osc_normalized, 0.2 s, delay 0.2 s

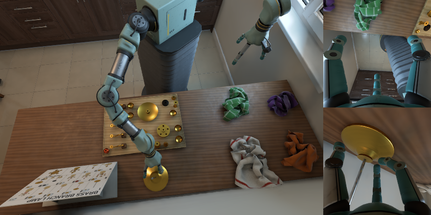R 583 -569 48, 56 -16 -81, 35 93 6, 57, tips 0 -86 146, 10 6 147, -11 5 147. L 471 113 397, 0 0 -100, 0 -100 0, 142, tips 0 82 147, 71 -41 147, -71 -41 147. Base. Camera 623 -553 1010, -31 25 -92, 66 75 -2

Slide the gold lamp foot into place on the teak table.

[0.062, 0.179, 0.024, -0.003, 0.046, 0.038, 0.19, 0.000, 0.000, 0.000, 0.000, 0.000, 0.000, 0.000, 0.000, 0.000, 0.000, 0.000, 0.000, 0.000, 0.000, 0.000, -1.00, 0.000, 0.000, 0.000, 0.000, 0.000, 0.000, 0.000, 0.000, 0.000, 0.000, 0.000, 0.000]
